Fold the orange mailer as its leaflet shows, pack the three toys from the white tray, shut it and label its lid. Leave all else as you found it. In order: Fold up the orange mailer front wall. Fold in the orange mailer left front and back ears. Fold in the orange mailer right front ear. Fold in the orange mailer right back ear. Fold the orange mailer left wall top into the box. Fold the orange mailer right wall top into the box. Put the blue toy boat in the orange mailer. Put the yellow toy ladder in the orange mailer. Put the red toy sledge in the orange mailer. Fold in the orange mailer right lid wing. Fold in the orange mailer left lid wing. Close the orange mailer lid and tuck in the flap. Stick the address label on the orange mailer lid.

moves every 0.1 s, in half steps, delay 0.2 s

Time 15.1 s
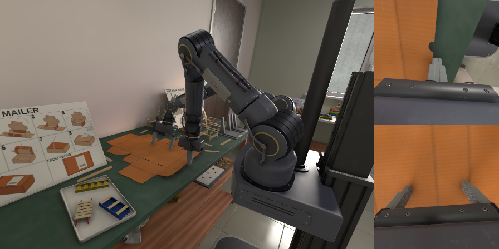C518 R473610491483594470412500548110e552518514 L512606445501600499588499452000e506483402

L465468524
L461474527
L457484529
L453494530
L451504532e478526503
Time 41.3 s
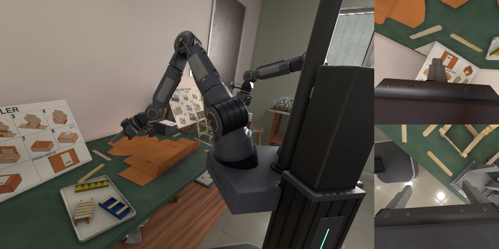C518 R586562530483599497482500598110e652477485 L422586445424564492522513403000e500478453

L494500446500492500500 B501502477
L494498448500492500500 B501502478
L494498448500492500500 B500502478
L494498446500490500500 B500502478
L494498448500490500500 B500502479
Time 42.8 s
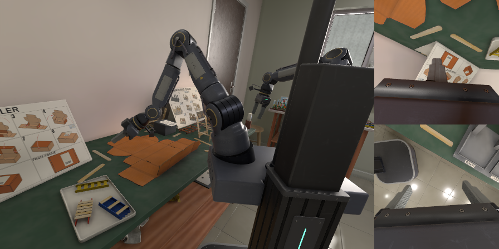C518 R614562527483599501505500600110e667477468 L423586445424564491522513403000e495476459

L495498462500494500500 B501501485
L496496466500494500500 B500501485
L496498466500494500500 B500501486
L496498466500496500500e491502493 B500502487
L496498470500496500500e493502495 B500502488
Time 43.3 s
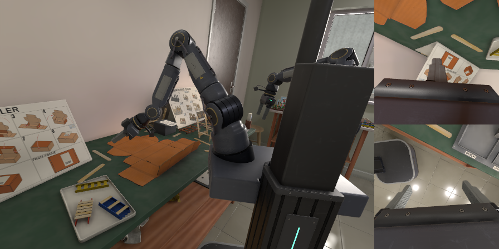C518 R620562526483599502511500599110e670477464 L423586446424564491522513403000e494476461

L497500472500496500500e493502493 B500501489
L499498472502494500500e491500491 B500501489
L499498474 B500501489
L497498476500496500500 B500501490
L497498476 B500500491
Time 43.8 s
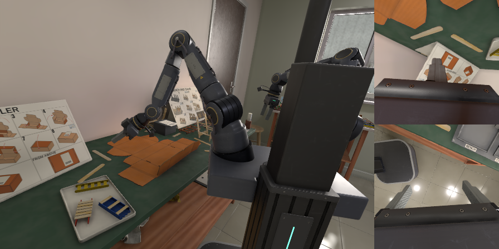C518 R625562524483599502515500599110e672477460 L423586446424564492522513403000e494476462

L497498478500496500500 B501501492
L500498480 B501501493
L498498484500498500500 B500501493
L498498484500498500500 B500500494
L498498486 B500500495
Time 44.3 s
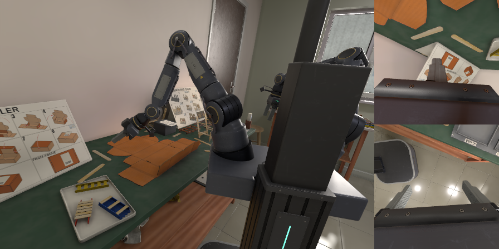C518 R629562524483599503519500598110e674477457 L423586446424564492521513403000e493476464

L499498488500498502500 B500500496
L501498490 B500501496
L501500492500498500500 B500501497
L499498494
L499498494 B500500499
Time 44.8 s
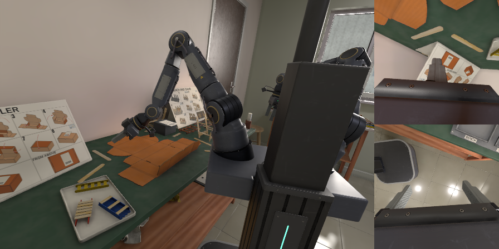C518 R631562523483599503520500598110e675477456 L423586446423564492521513403000e493476464

L501498494
hold
hold
L464508522496496498500e496518521
L431518549490490497500e494542549
L421524562490490497500e506568584
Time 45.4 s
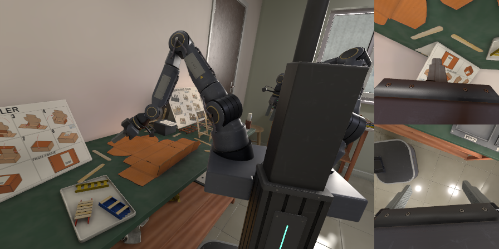C518 R631562523483599503521500598110e675477455 L423586446424564492521513403000e493476464

L419524562490490497500e528602619
L420522554490490497500e546638631
L423518549492492499500e548664615
L418518536494490501500e521670574
L409524517498486500500e485656526
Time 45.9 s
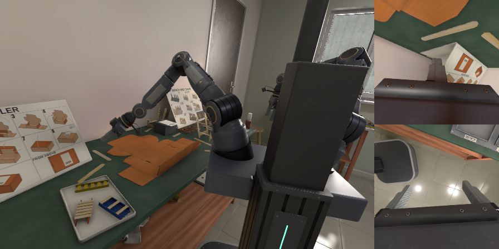C518 R631562523484599503521500598110e675477455 L402593460427565478531503405000e497499489

L403530498500486500500e452634488
L402534488500486500500e435616459
L411528476500488502500e427588444
L424522469500492502500e430556438
L433516464
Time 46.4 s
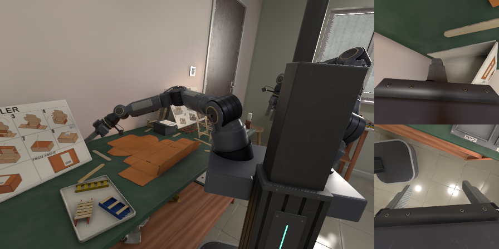C518 R631562523483599503521500598110e675477455 L377601466431565468541500409000e491539494

L439512461
L458508471
L484498486
L500494496
hold
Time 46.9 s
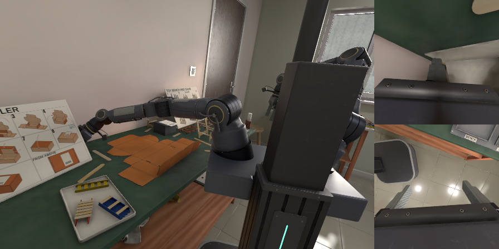C518 R631562522484599503521500598110e675477455 L360606458432565466545500411000e476549478

hold
hold
hold
L502494498
hold
hold
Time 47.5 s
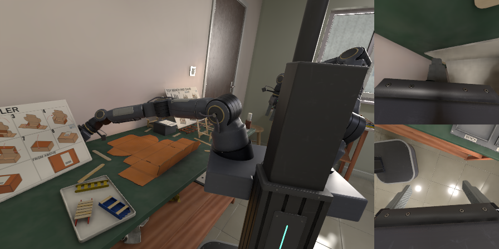C518 R631562523484599503521500598110e675477455 L359606458431564466545500410000e476549478

hold
L500508498
L500518498
L502518498
L504510500
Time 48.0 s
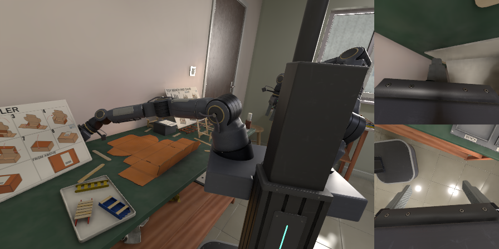C518 R631562523483599503521500598110e675477455 L359606458431564466545500410000e476549478

L512504497500502500500
L522504497500504500500
L536504498500506500500
L548504496502508498500
L556504495502510498500
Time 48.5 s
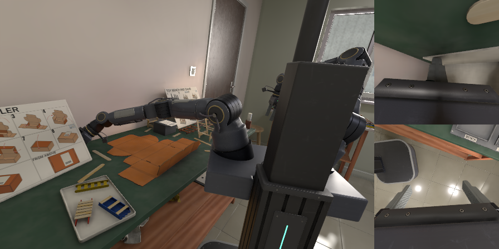C518 R631562523483599503521500598110e675477455 L361609458430564467543500410000e477550480

L556504495500510498500
L556504495500508498500
L554502496500508498500
L542502495500506498500
L532500496502504498500
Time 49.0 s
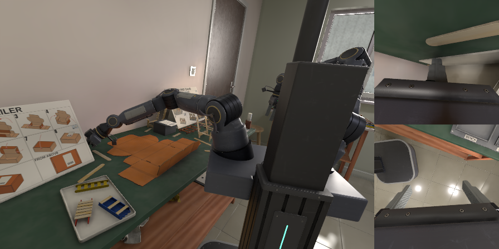C518 R631562523484599503521500598110e675477455 L374609457428564473535500406000e485537489

L520488498502502498500
L506476497
L481472494498500502500
L463476492499500506500
L473486495499500506500
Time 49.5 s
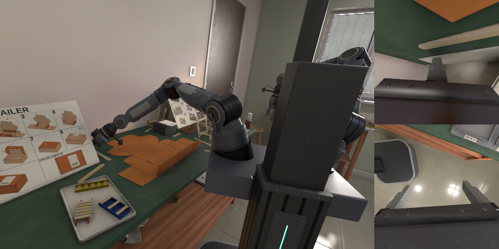C518 R631562523484599503521500598110e675477455 L381607456427564476532500405000e486525489

hold
hold
L502498498
hold
hold
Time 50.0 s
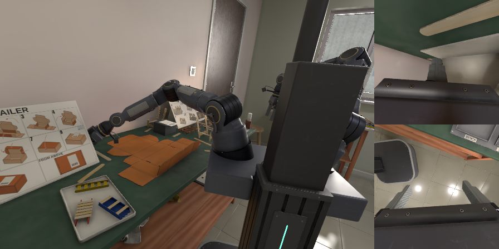C518 R631562523483599503521500598110e675477455 L376604456425561475532500405000e485528489

hold
L502500498
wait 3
L484510498502490496500
L470524500503482494500
L478532503501488494500
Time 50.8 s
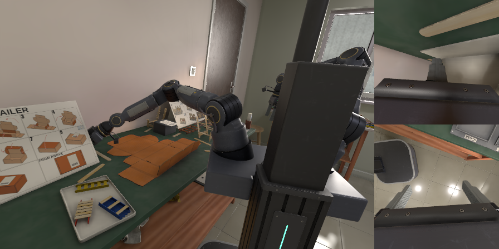C518 R631562523483599503521500598110e675477455 L376604456425561475532500405000e485529489

L494522499
L510510499
L522510499502502500500
L532510500502504498500
L538510499502506498500
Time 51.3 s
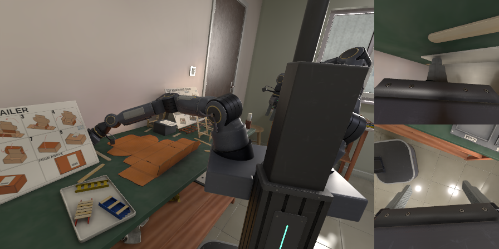C518 R631562522483599503521500598110e675477455 L372609456429564470539500408000e485544489

L540510501500506498500
L538510501500506498500
L530510500502506496500
L524506497
L516492498500502496500
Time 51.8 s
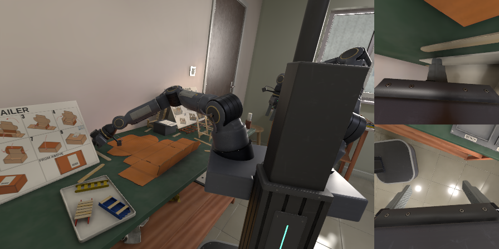C518 R631562523483599503521500598110e675477455 L380609457427563473535500406000e489534492

L502478500500504498500
L469472498500506504500
L441480491499506506500
L424488491497508508500e466536472
L431490494497508508500e466534470
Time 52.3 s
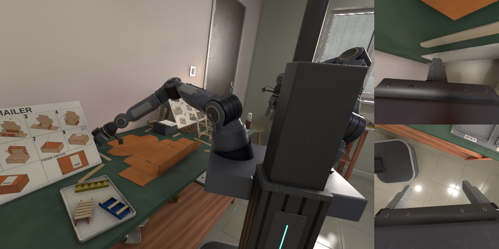C518 R631562523483599503521500598110e675477455 L380606457426563476531500405000e486526490

L459492495
hold
hold
hold
L473498497500494504500
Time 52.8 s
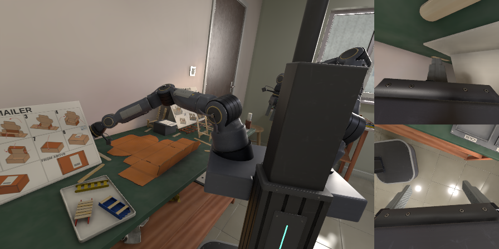C518 R631562523483599503521500598110e675477455 L366604456422559478527500404000e479533484

L447500498499490506500
L439508499497490506500
L443504495499490508500
L448510486
L455514479500498502500
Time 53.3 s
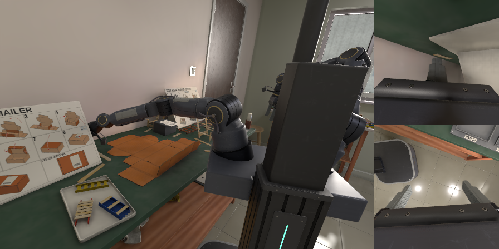C518 R631562523484599503521500598110e675477455 L357605456422556473532499405000e477550480

L472512481
L491508493
L502506500
L504506500
L512502499500498500500
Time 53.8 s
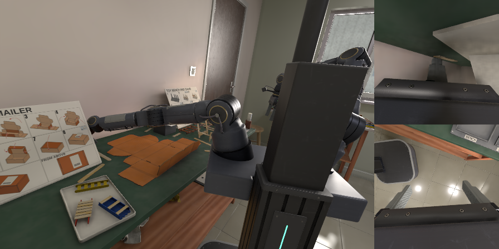C518 R631562523483599503521500598110e675477455 L347608453422555471535500406000e469558466

L522502499
L532502502500496500500
L536498502500494500500
L534498502502494500500
L529496503502496500500
